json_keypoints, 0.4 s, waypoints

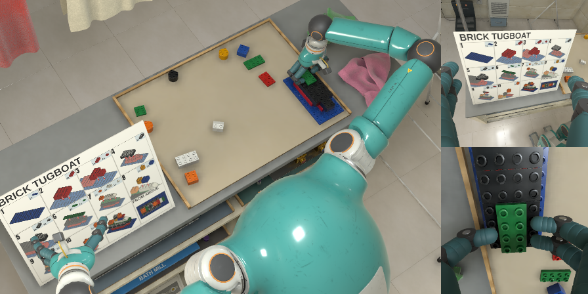R 398 -461 60, 1 1 -100, 16 99 1, 35, tips 0 -27 130, 12 25 131, -12 25 131. L 328 426 380, 73 -37 -58, -38 -92 11, 126, tips 0 75 145, 12 -74 147, -12 -74 147. Base. Camera -225 591 1720, 32 -36 -87, -68 -73 5
{"right": {"points": [396.7, -462.6, 180.4, 393.3, -488.6, 60.1, 402.1, -434.2, 60.7], "thumb": [0.0, -27.2, 129.5], "index": [11.5, 25.1, 130.6], "middle": [-11.5, 25.1, 130.8]}, "left": {"points": [240.5, 470.4, 449.3, 299.8, 358.9, 387.8, 355.3, 493.1, 371.5], "thumb": [0.0, 75.1, 145.5], "index": [11.5, -74.1, 146.5], "middle": [-11.5, -74.1, 146.5]}, "base": [0.0, 0.0, 0.000]}

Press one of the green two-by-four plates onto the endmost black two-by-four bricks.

{"right": {"points": [395.8, -464.6, 191.9, 393.7, -478.4, 71.8, 398.6, -449.8, 71.9], "thumb": [0.0, -13.1, 129.5], "index": [11.5, 13.2, 130.6], "middle": [-11.5, 13.2, 130.9]}, "left": {"points": [240.5, 470.2, 449.1, 300.2, 359.2, 387.1, 354.7, 493.7, 370.8]}, "base": [0.1, -0.1, 0.000]}
